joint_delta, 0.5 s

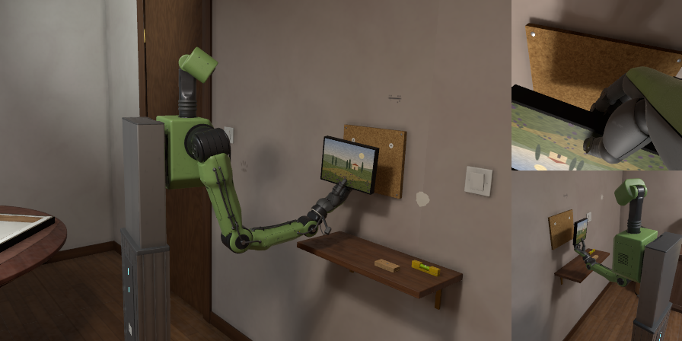R joints 12 -1 85 37 -149, 598 -194 1143, 22 -33 92, 90 42 -7, 15, tips 15 34 124, 24 64 126, 6 64 125, -10 43 56. Torso joints 756. Base. Camera -485 -1618 1517, 44 88 -19, 90 -44 2

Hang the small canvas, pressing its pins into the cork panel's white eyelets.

R565474474349350485t502525490i497485495m499488494r500500500
